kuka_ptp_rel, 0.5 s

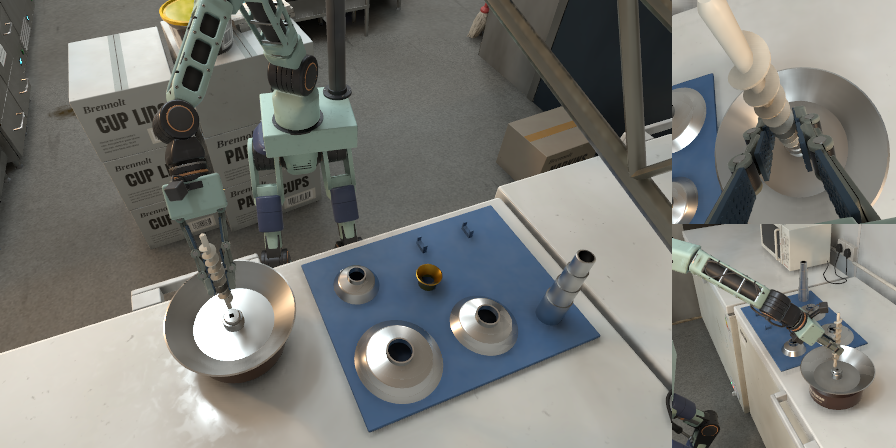R joints 33 22 7 97 45 32 -70, 655 -194 206, 68 12 -72, 17 -99 0, 23. Torso joints 312. Base. Camera 1136 -50 870, -65 9 -75, 16 99 -2

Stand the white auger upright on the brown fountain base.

PTP_REL {A1 0.34, A2 2.26, A3 0.66, A4 -1.90, A5 0.14, A6 0.60, A7 -1.64}
GRIP(0.0)
